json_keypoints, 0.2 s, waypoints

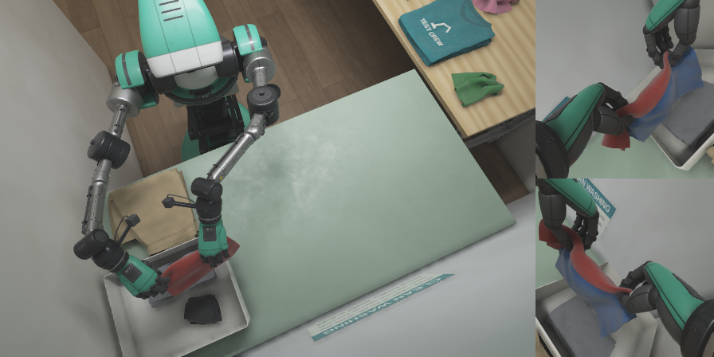R 772 -218 272, 17 15 -97, 81 54 22, 2, tips 17 42 123, 22 59 126, 4 59 126, -12 51 122, -27 53 109. L 737 -72 265, 20 -9 -98, -96 18 -22, 7, tips 19 -40 123, 22 -63 126, 4 -62 125, -12 -57 122, -27 -58 109. Base. Camera 842 90 1206, -28 5 -96, 26 97 -2
{"right": {"points": [752.0, -236.1, 389.1, 762.9, -224.0, 269.7, 780.9, -212.1, 274.6], "thumb": [17.2, 41.5, 122.9], "index": [22.0, 58.6, 125.8], "middle": [4.3, 58.6, 126.1], "ring": [-12.1, 51.0, 122.1], "little": [-27.2, 53.4, 109.3]}, "left": {"points": [712.2, -61.7, 381.9, 723.5, -69.5, 261.9, 749.6, -74.5, 267.7], "thumb": [18.6, -40.0, 123.3], "index": [22.3, -62.6, 125.8], "middle": [3.6, -61.9, 125.1], "ring": [-12.2, -56.9, 121.8], "little": [-27.1, -57.9, 109.0]}, "base": [0.0, 0.0, 0.000]}

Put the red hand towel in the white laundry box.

{"right": {"points": [752.4, -236.2, 389.4, 764.1, -223.7, 270.2, 780.3, -212.9, 274.6], "thumb": [19.4, 71.6, 106.8], "index": [19.8, 38.4, 117.4], "middle": [4.7, 47.4, 120.8], "ring": [-12.1, 50.9, 122.1], "little": [-27.2, 52.6, 109.3]}, "left": {"points": [712.3, -61.4, 381.9, 727.0, -69.8, 262.7, 746.2, -73.5, 267.0], "thumb": [20.0, -70.9, 107.2], "index": [20.3, -42.1, 117.8], "middle": [4.1, -52.6, 121.2], "ring": [-12.2, -52.9, 120.2]}, "base": [25.6, -6.3, -0.041]}
